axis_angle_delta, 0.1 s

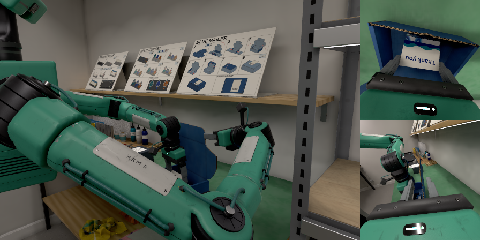R 626 -145 255, 0 99 -16, 100 1 2, 34. L 555 -15 74, 15 0 -99, 1 100 0, 100. Base. Camera 73 -781 473, 54 82 -19, 83 -56 -3

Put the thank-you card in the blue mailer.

right position: 0.0 0.0 0.0
left position: 1.2 -0.1 -1.7; rotation: -0.62 -0.76 0.20 0.1; gripper: 9.7
base: 0.0 0.0 0.0
